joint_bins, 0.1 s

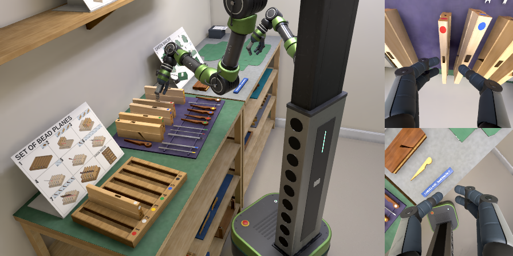R joints 18 -1 120 43 -101 91, 503 -270 219, 34 -6 -94, -18 -98 0, 22, tips 0 -20 146, 12 19 147, -12 19 147. L joints 4 12 94 -43 -104 -67, 569 348 156, 31 14 -94, -52 85 -4, 36, tips 0 27 145, 12 -26 146, -12 -26 147. Torso joints 830. Base. Camera -811 1113 972, 69 -47 -55, -61 -79 -8

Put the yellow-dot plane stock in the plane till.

128 128 128 128 128 128 45 128 128 128 128 128 128 128 128 128 120 136 117 128 126 138 73 128 128 128 128 128 128 128 128 128 128 128 128 128
